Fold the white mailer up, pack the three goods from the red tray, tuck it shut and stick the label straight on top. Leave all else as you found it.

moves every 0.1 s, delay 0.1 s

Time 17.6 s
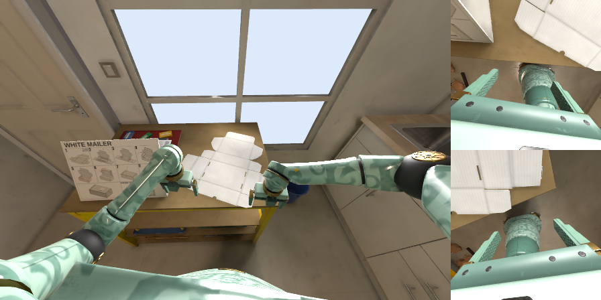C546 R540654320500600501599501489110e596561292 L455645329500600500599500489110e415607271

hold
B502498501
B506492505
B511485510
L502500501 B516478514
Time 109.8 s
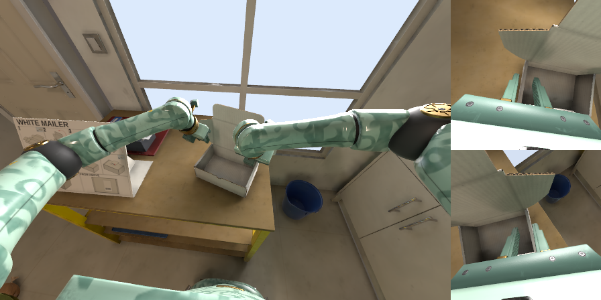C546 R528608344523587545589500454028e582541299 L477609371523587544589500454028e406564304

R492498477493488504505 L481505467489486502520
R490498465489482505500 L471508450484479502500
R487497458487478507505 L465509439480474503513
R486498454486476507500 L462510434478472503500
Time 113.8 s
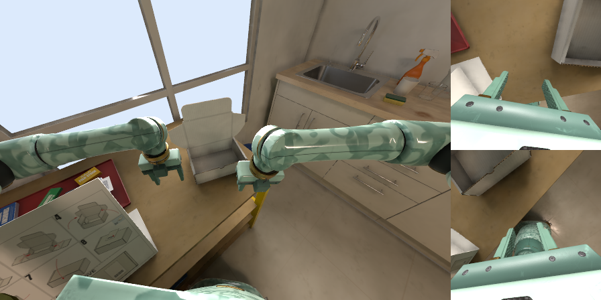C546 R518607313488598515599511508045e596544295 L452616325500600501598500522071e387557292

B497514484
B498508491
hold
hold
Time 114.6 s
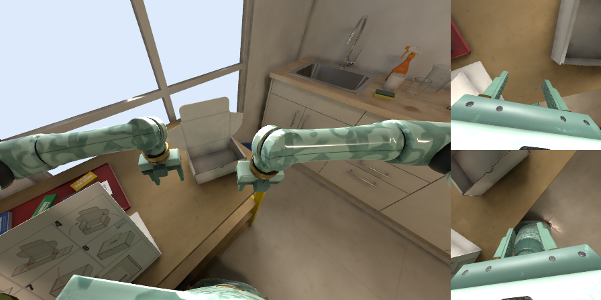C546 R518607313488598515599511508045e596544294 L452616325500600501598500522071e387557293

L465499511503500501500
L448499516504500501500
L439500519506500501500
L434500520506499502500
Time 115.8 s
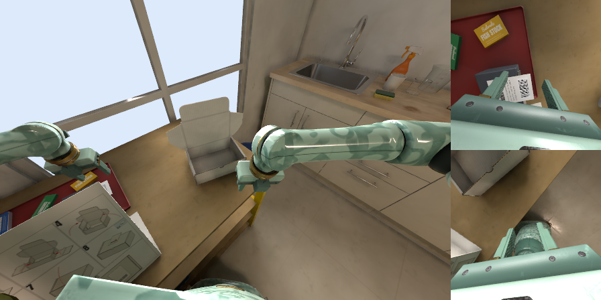C546 R518607313488598515599511508045e596544294 L379616329493598518594501535071e363542255

L437500472502490502500
L438499472502490502500e499485474
L438499472502491501500e500488475
L437499472503491501500e500493481
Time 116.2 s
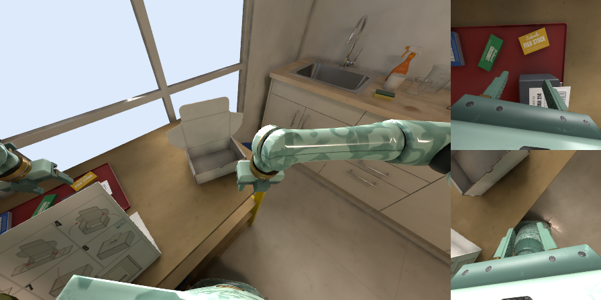C546 R518607312488598515599511508045e596543294 L352616317488597520588501547071e362533241

L437500472503491502500
L437500472503491502500
L437500472502491502500
L437500472502490502500
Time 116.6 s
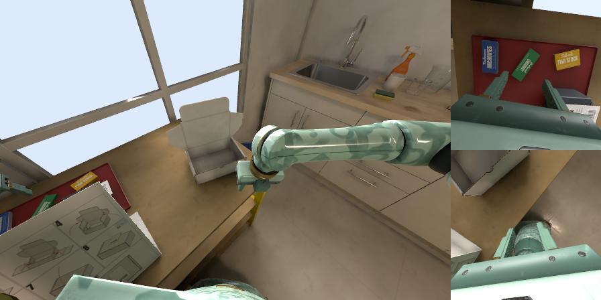C546 R518607313488598515599511508045e596544294 L325616305484596522581500559071e362531235

L441503473502491502500
L456511480502494501500
L475518489501496501500
L490514496
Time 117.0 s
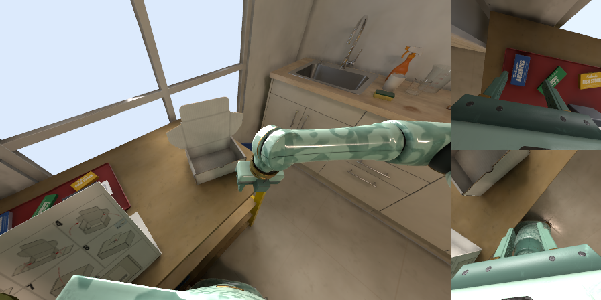C546 R518607313488598515599511508045e596544294 L304620296480595523574499567071e362534237

hold
hold
hold
L500500500
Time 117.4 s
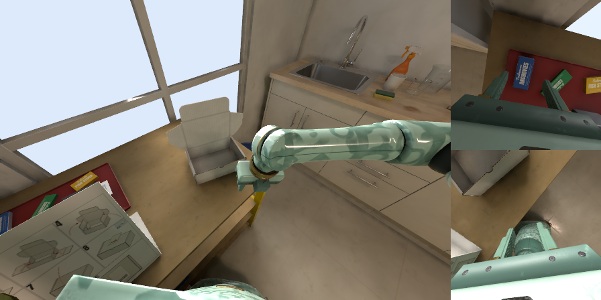C546 R518607313488598515599511508045e596544294 L302622295479595522573500568071e362536239

hold
L500507500500500500496
L500518500
L499529501501501500492
L498536501
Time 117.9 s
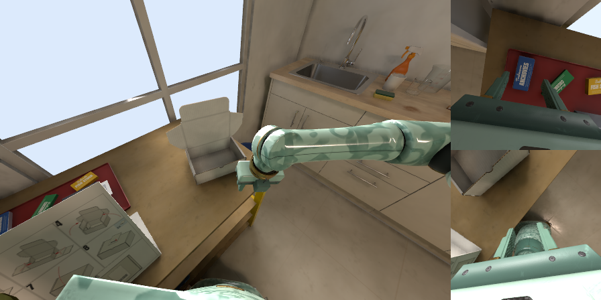C546 R518607313488598515599511508045e596544294 L302626295479595522573500568067e362538241

L498534500
L499528499
L499520499
L500516500
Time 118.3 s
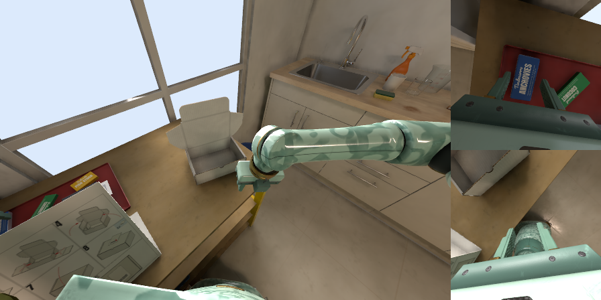C546 R518607313488598515599511508045e596544294 L302640295480595523574499567061e363545250

L500511500
L500505499
hold
hold
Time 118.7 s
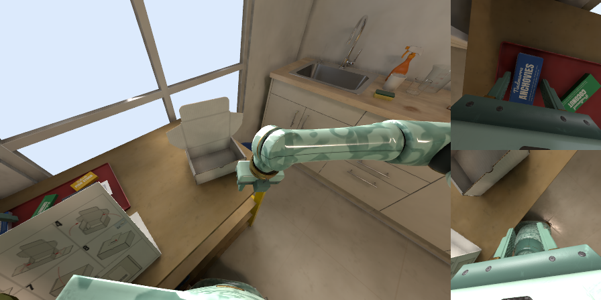C546 R518607313488598515599511508045e596544294 L302645295479595523574500567061e364549254

L500500500500500500478
L500500500
hold
hold
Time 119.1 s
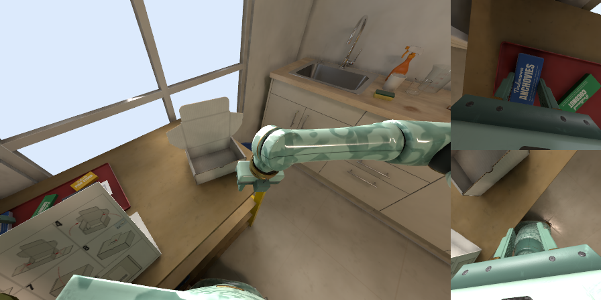C546 R518607313488598515599511508045e596544294 L302645295479595523574500567047e364549254

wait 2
L500484500500500500490
L501467500
L503452500
L507446502
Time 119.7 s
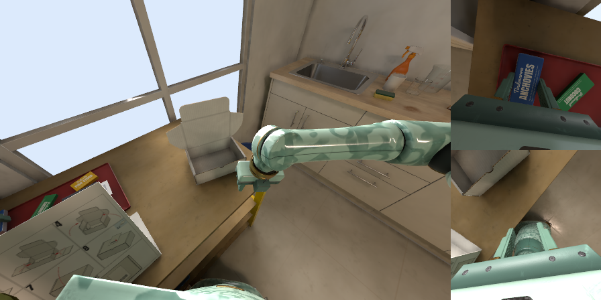C546 R518607313488598515599511508045e596544294 L302638295479595523574500567047e363545249

L523451509499503499500
L541463518498506499500
L555479525498508499500
L563491528498509498500e501493493
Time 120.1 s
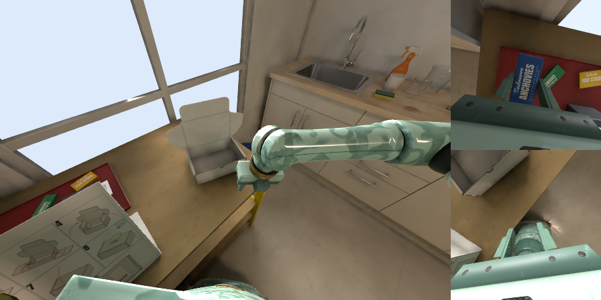C546 R518607313488598515599511508045e596544294 L311619299480595523577501564047e362534236

L567498529497510498500e500500501
L568499529497510498500
L568500529497510497500
L568500528497510497500
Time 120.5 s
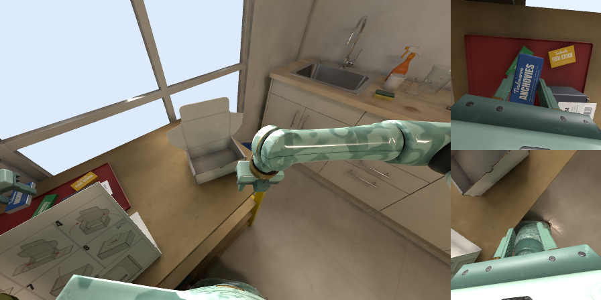C546 R518607313488598515599511508045e596544294 L337617311484596522585502553047e362532236

L567499528497510498500
L567499528497509498500
L566499528498509498500
L566499528498510498500
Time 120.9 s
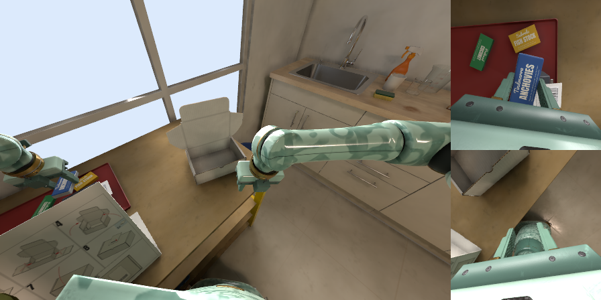C546 R518607313488598515599511508045e596544294 L365616323490598519591501541047e362537246

L566499528498510498500
L565499528497509499500
L557499524498508499500
L545498519499507499500e514511533
